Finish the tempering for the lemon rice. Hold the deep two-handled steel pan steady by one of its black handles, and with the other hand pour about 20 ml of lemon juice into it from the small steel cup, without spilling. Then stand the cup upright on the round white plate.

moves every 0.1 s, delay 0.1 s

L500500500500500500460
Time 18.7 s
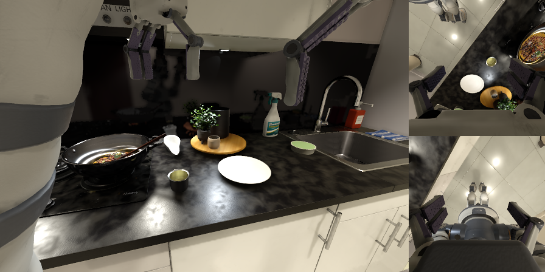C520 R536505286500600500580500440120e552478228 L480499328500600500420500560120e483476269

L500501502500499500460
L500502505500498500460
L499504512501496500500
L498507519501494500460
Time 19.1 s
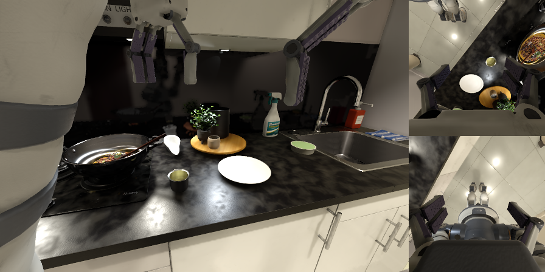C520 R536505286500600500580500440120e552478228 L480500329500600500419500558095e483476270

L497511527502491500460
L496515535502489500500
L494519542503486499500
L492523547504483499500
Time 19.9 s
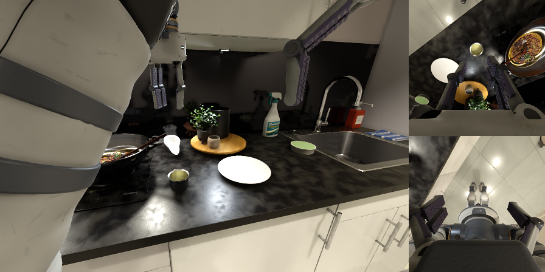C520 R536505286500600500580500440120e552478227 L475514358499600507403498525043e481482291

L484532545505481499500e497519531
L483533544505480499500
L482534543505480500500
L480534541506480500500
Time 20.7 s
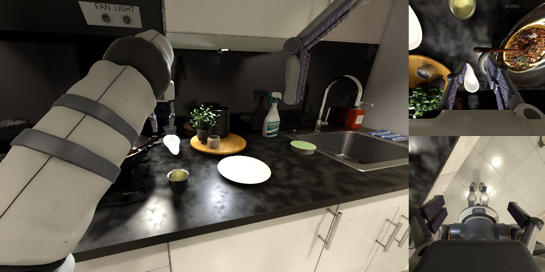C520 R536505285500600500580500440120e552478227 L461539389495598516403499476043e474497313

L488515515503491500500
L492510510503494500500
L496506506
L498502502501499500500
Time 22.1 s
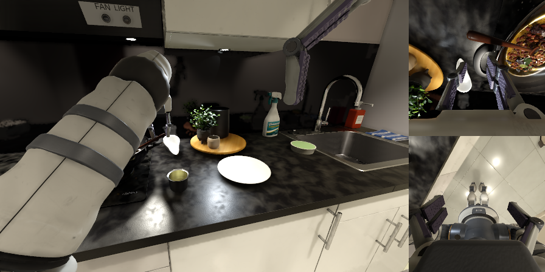C520 R536505285500600500580500440120e552478227 L457548395493598519406500465043e473502318

L499518503
L499515503
L499510503
L500507501
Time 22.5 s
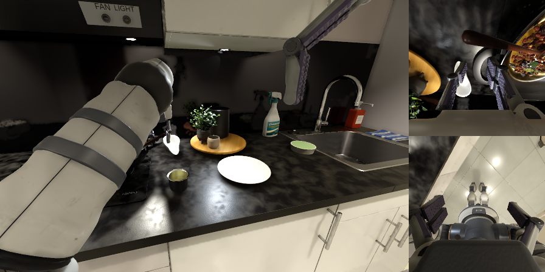C520 R536505285500600500580500440120e552478227 L456556397493598519406500465043e474504319

hold
L500501500
hold
L500500500500500500460
L500500500500500500460
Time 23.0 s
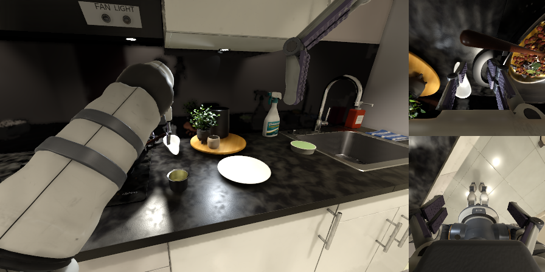C520 R536505285500600500580500440120e552478227 L456557397493598520406500465043e474505319

L500500500500500500460
hold
L500500500500500500470
hold
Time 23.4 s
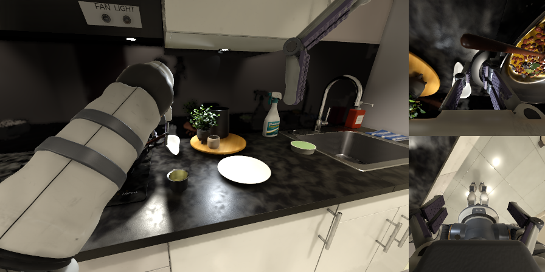C520 R536505285500600500580500440120e552478227 L456557397493598519406500465022e474505319

R500500500500500500460
R500502501500499501460 L500500499
R500505503500497503460 L501500497500501500500
R500510505500495507500 L502500494500503500500e507498495
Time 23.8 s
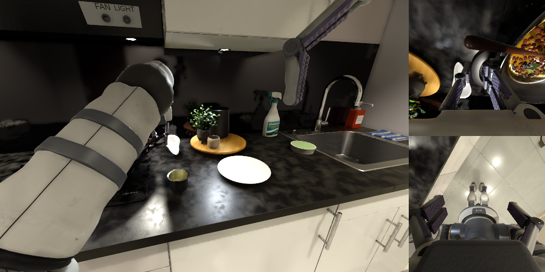C520 R536505285500600500580500440120e552478227 L456557397493598519406500465021e474505319

R500514507500492510500 L503500491500505500500
R500518509501491513460 L503500488500506501500
R500522510502489516460 L504500485500508501500
R499522510503489517477 L505499482500509501500
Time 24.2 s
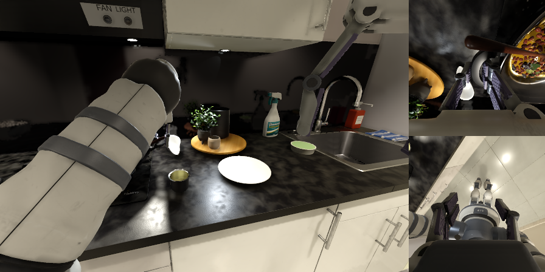C520 R536511289488599500585510448077e558480229 L458558394494598520404501471021e477503317

R497520508503490517500 L505499479500511501500
R496519507503490518500 L504499475500512501500
R495519505504491519500 L503500472500514501500
R495518505505492519500 L503500469500515501500
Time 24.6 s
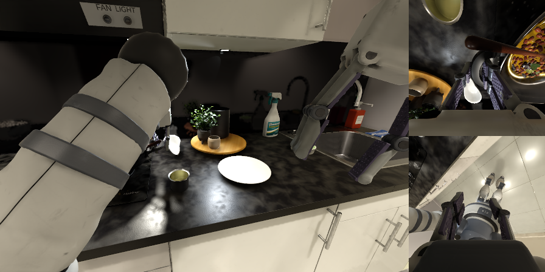C520 R535520292463593500586535463054e570485230 L460557385498598521401501489021e481496310

R495518504506493519500 L502499467500516501500
R495516504506494518500e532523498 L500499467500515500500
R495515503506495519500 L499499467500515500500
R495514503507496519500 L498500466500516501500
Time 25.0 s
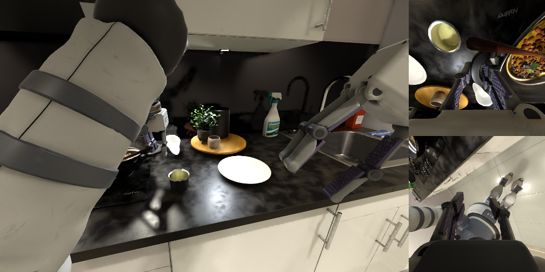C520 R533526294443582502579555473054e582492229 L460557374502598521400500509021e482488300

R495512502508497519500 L497499467500516501500
R496512500508499519500 L494499469499515501500e494486479
R497511500507500519500 L493500472499514500500e495489482
R499510500508502519500 L493500475500513500500e493490484
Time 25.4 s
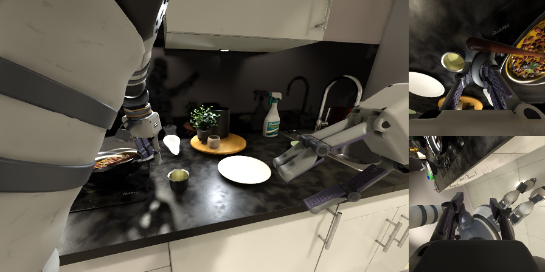C520 R530531294422563507561578484054e593502227 L458557360507598520406500535021e480481290

R500510500508503519500 L494500479500511500500
R500509499508504518500 L494500481499509500500
R502510498508506518500 L494500484500507501500e499496490
R504509498508508517500 L495500487500506501500e503499493
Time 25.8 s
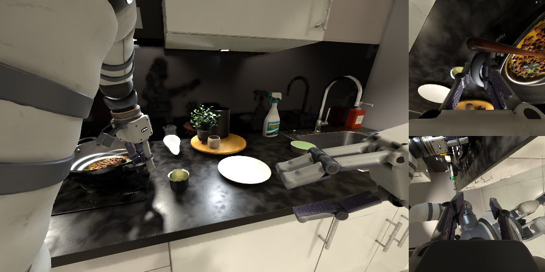C520 R530535295410541516540591491054e603514222 L456557352511598518413500549021e476477285

R506510498508509517500 L496499491500505500500e506501497
R507510497507511515500 L497499494e506502499
R509511496507513514500 L498500496500501500520e506501498
R511513495506515513500
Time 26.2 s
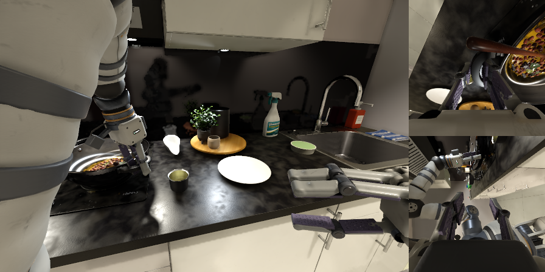C520 R532539293407518532518598497054e610527214 L454557348512598517416501555021e477477283

R513515494505516512500
R514519492503518509500
R514520491501518506500
R513520490500517504500
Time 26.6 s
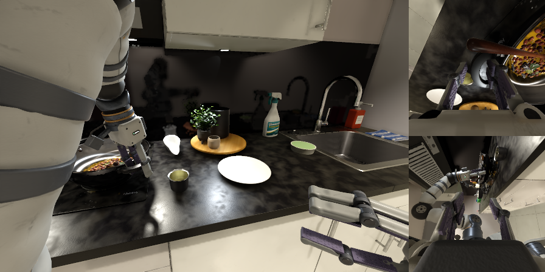C520 R537544291413503550505600501054e614540201 L454557348512598517417501555041e478477283

R511518490499514503500
R508513493499509502500
R505509496499506501500
R502504498
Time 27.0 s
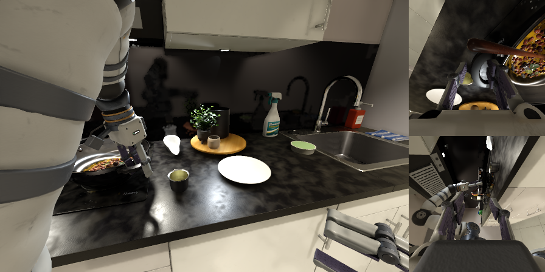C520 R541551288426500567500600500054e614547189 L454557348512598517416500555042e478477283

hold
hold
hold
hold
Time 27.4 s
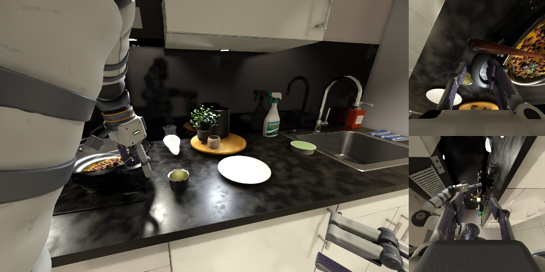C520 R542552287427500568500600500054e614548188 L454557348512598517416500555042e478477283

hold
hold
hold
hold
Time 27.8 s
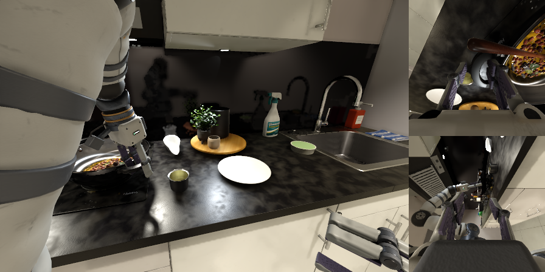C520 R542552287427500568500600500054e614548188 L454557348512598517416500555042e478477283

hold
hold
hold
hold
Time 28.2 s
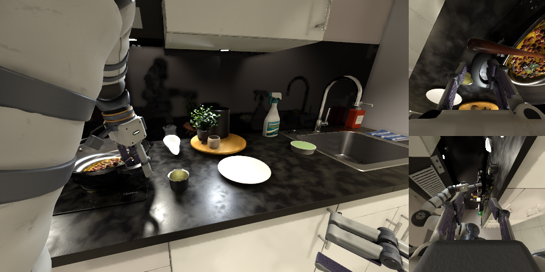C520 R542552287427500568500600500054e614548188 L454557348512598517416500555042e478477283

hold
hold
hold
hold
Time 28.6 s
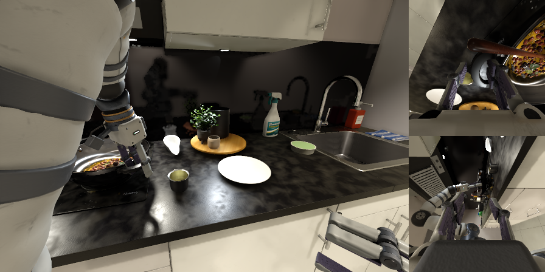C520 R542552287427500568500600500054e614548188 L454557348512598517416500555042e478477283

hold
hold
hold
hold
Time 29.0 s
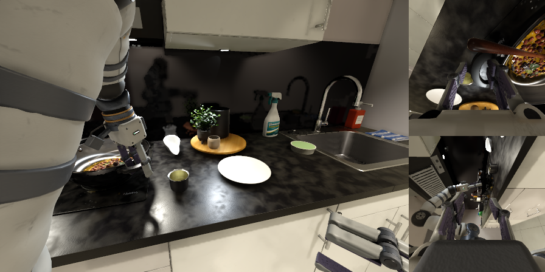C520 R542552287427500568500600500054e614548188 L454557348512598517416500555042e478477283

hold
hold
hold
hold
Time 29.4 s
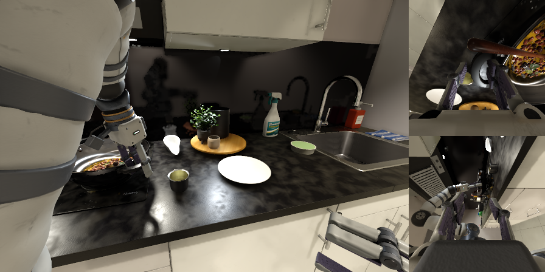C520 R542552287427500568500600500054e614548188 L454557348512598517416500555042e478477283

hold
hold
hold
hold
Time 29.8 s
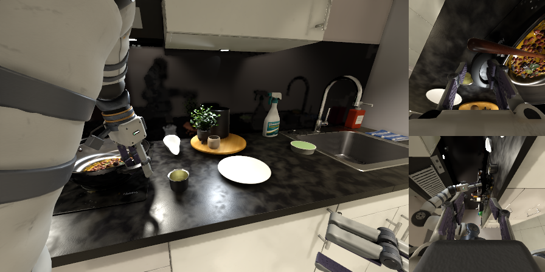C520 R542552287427500568500600500054e614548188 L454557348512598517416500555042e478477283

hold
hold
hold
hold
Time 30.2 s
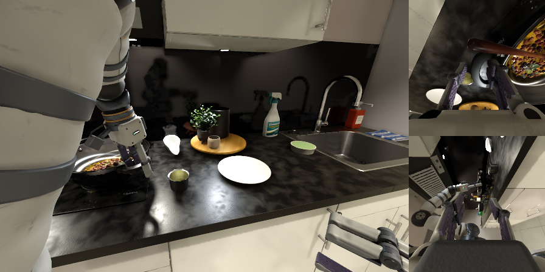C520 R542552287427500568500600500054e614548188 L454557348512598517416500555042e478477283

hold
hold
hold
hold
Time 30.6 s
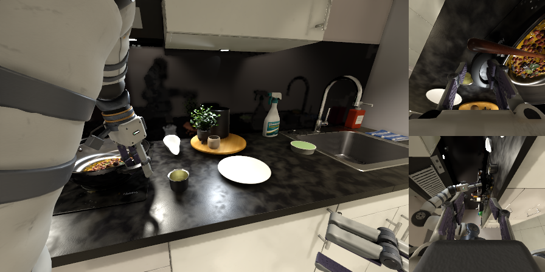C520 R542552287427500568500600500054e614548188 L454557348512598517416500555042e478477283

hold
hold
hold
hold
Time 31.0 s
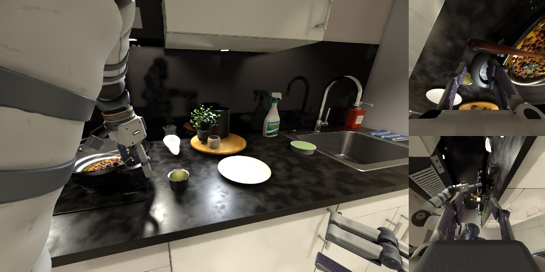C520 R542552287427500568500600500054e614548188 L454557348512598517416500555042e478477283

hold
hold
hold
hold
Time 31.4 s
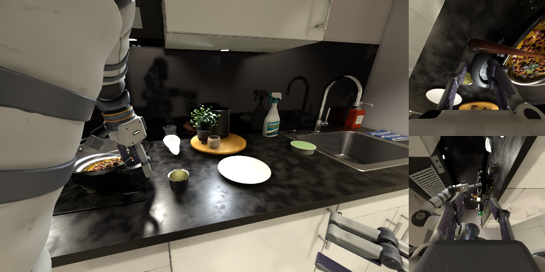C520 R542552287427500568500600500054e614548188 L454557348512598517416500555042e478477283

hold
hold
hold
hold
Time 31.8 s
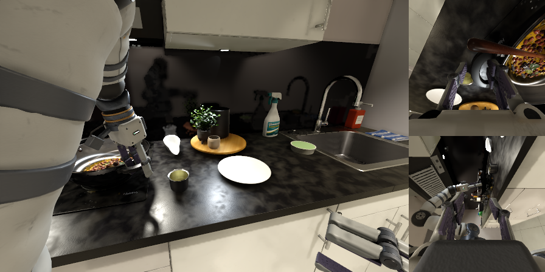C520 R542552287427500568500600500054e614548188 L454557348512598517416500555042e478477283

hold
hold
hold
hold
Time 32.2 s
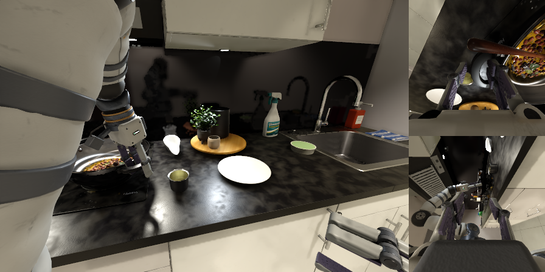C520 R542552287427500568500600500054e614548188 L454557348512598517416500555042e478477283

hold
hold
hold
hold
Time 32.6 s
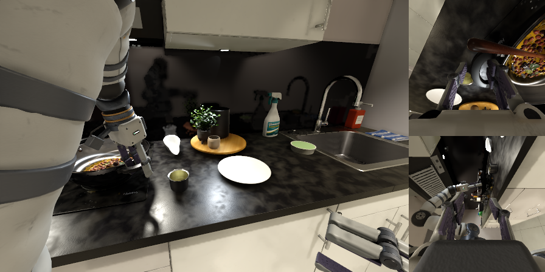C520 R542552287427500568500600500054e614548188 L454557348512598517416500555042e478477283

hold
hold
hold
hold
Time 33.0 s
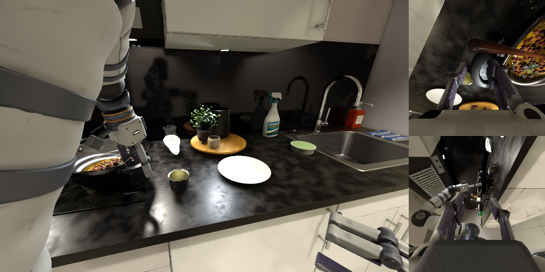C520 R542552287427500568500600500054e614548188 L454557348512598517416500555042e478477283

hold
hold
hold
hold
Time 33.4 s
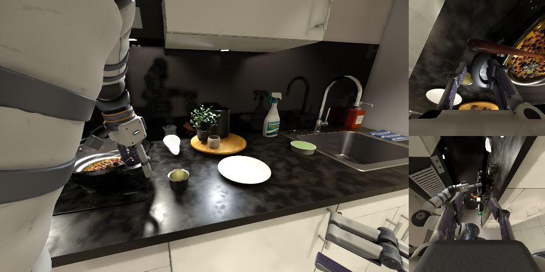C520 R542552287427500568500600500054e614548188 L454557348512598517416500555042e478477283

hold
hold
hold
hold
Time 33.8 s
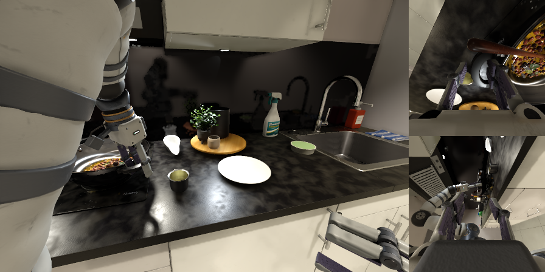C520 R542552287427500568500600500054e614548188 L454557348512598517416500555042e478477283

hold
hold
hold
hold
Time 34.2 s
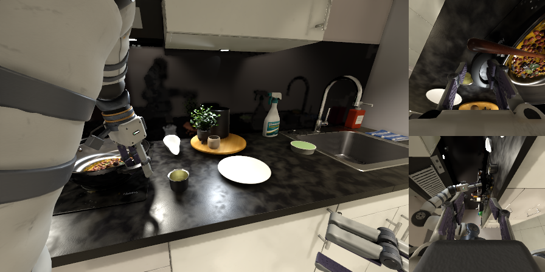C520 R542552287427500568500600500054e614548188 L454557348512598517416500555042e478477283

hold
hold
hold
hold
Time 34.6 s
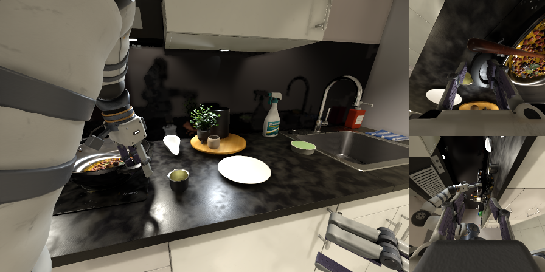C520 R542552287427500568500600500054e614548188 L454557348512598517416500555042e478477283

hold
hold
hold
hold
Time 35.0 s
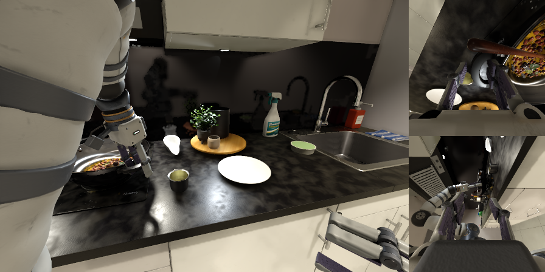C520 R542552287427500568500600500054e614548188 L454557348512598517416500555042e478477283

hold
hold
hold
hold
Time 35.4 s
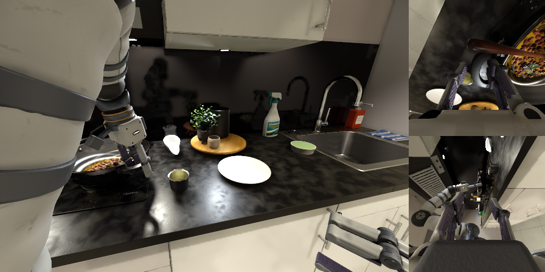C520 R542552287427500568500600500054e614548188 L454557348512598517416500555042e478477283

hold
hold
hold
hold
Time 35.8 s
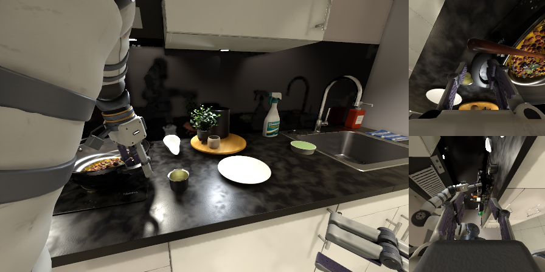C520 R542552287427500568500600500054e614548188 L454557348512598517416500555042e478477283

hold
hold
hold
hold
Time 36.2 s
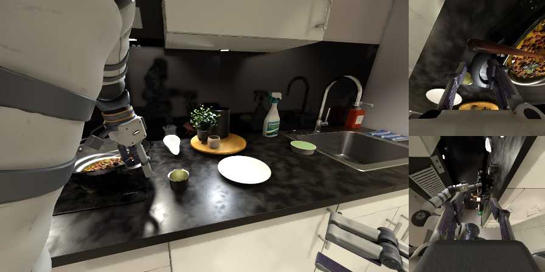C520 R542552287427500568500600500054e614548188 L454557348512598517416500555042e478477283

hold
hold
hold
hold
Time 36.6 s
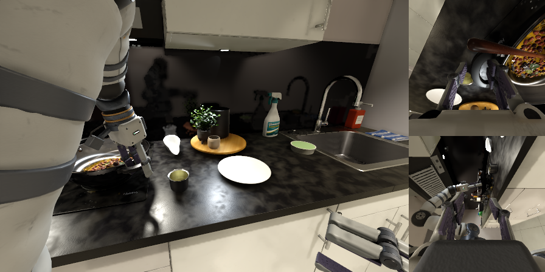C520 R542552287427500568500600500054e614548188 L454557348512598517416500555042e478477283

hold
hold
hold
hold
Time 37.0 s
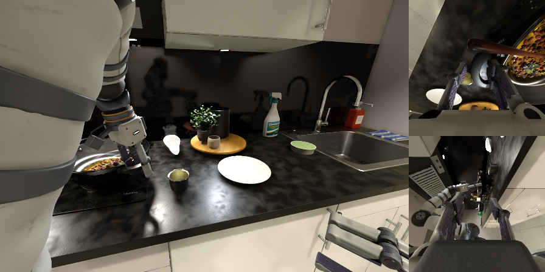C520 R542552287427500568500600500054e614548188 L454557348512598517416500555042e478477283

hold
hold
hold
hold
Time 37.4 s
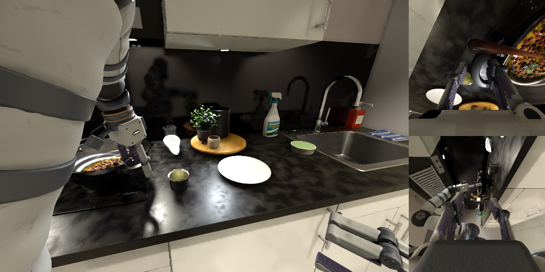C520 R542552287427500568500600500054e614548188 L454557348512598517416500555042e478477283

hold
hold
hold
hold
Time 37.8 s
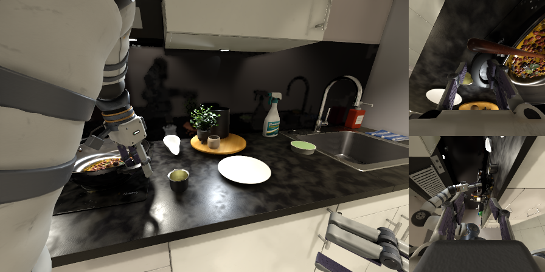C520 R542552287427500568500600500054e614548188 L454557348512598517416500555042e478477283

hold
hold
hold
hold
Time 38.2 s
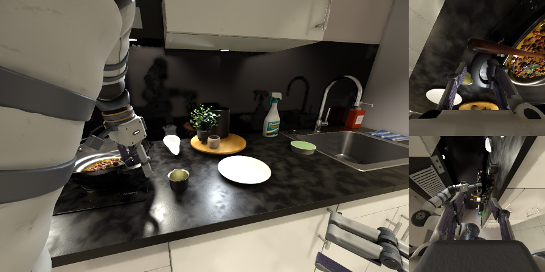C520 R542552287427500568500600500054e614548188 L454557348512598517416500555042e478477283

hold
hold
hold
hold
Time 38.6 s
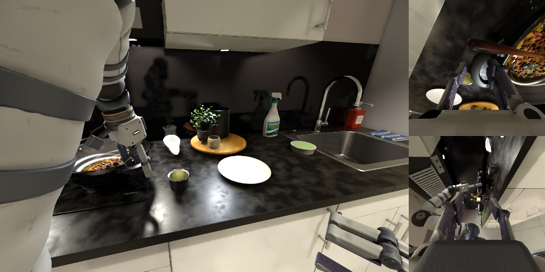C520 R542552287427500568500600500054e614548188 L454557348512598517416500555042e478477283

hold
hold
hold
hold
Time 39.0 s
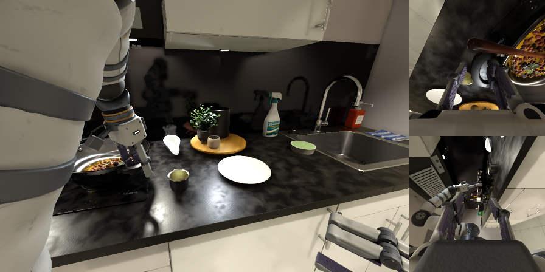C520 R542552287427500568500600500054e614548188 L454557348512598517416500555042e478477283

hold
hold
hold
hold
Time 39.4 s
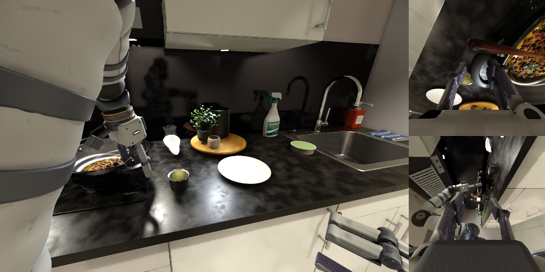C520 R542552287427500568500600500054e614548188 L454557348512598517416500555042e478477283

hold
hold
hold
hold
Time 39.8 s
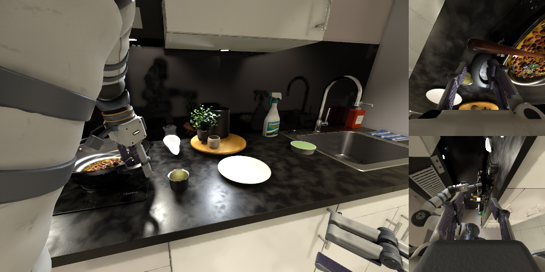C520 R542552287427500568500600500054e614548188 L454557348512598517416500555042e478477283

hold
hold
hold
hold
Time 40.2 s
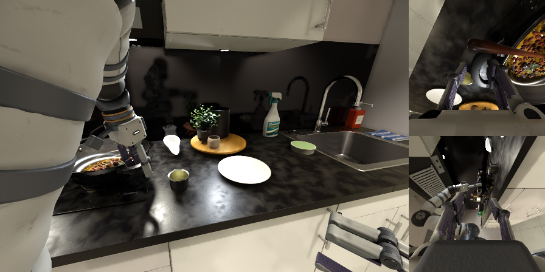C520 R542552287427500568500600500054e614548188 L454557348512598517416500555042e478477283

hold
hold
hold
hold
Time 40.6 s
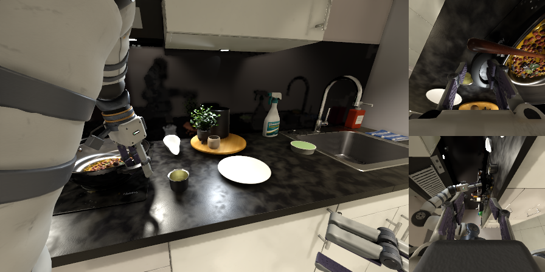C520 R542552287427500568500600500054e614548188 L454557348512598517416500555042e478477283

hold
hold
hold
hold
